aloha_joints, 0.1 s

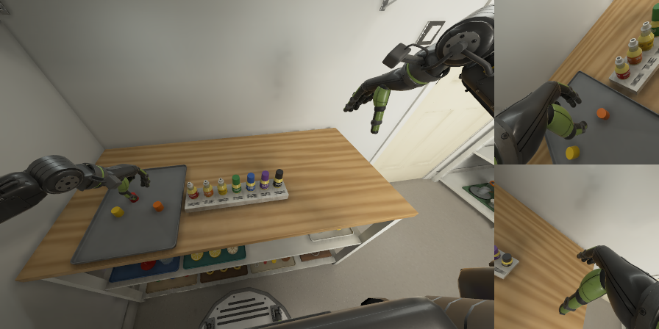R joints 100 75 -68 103 -98 87 -153, 468 -392 1120, 0 0 -100, 100 0 0, 96, tips 15 -12 123, 21 106 124, 4 106 125, -13 107 122, -28 104 102. L joints 79 73 -87 112 70 -49 24, 484 299 899, 0 -1 -100, -94 34 0, 38, tips 15 -20 124, 24 -73 125, 6 -73 125, -10 -41 66, -22 -39 59. Torso joints 386. Base. Camera 102 -12 1357, 69 -11 -71, -15 -99 0
[1.385, 1.276, -1.518, 1.947, 1.228, -0.864, 0.427, 0.40, 0.015, -0.020, 0.124, 0.024, -0.073, 0.125, 0.006, -0.073, 0.125, -0.010, -0.041, 0.066, -0.022, -0.039, 0.059, 1.739, 1.314, -1.189, 1.801, -1.702, 1.516, -2.672, 1.00, 0.015, -0.012, 0.123, 0.021, 0.106, 0.124, 0.004, 0.106, 0.125, -0.013, 0.107, 0.122, -0.028, 0.104, 0.102, 0.386, 0.000, 0.000, 0.000]

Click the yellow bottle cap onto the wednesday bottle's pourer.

[1.354, 1.363, -1.508, 1.866, 1.360, -0.804, 0.214, 0.40, 0.015, -0.020, 0.124, 0.023, -0.074, 0.125, 0.006, -0.074, 0.125, -0.010, -0.041, 0.066, -0.021, -0.039, 0.059, 1.738, 1.313, -1.189, 1.801, -1.703, 1.516, -2.672, 1.00, 0.015, -0.012, 0.123, 0.021, 0.106, 0.124, 0.004, 0.106, 0.125, -0.013, 0.107, 0.122, -0.028, 0.104, 0.102, 0.386, 0.000, 0.000, 0.000]
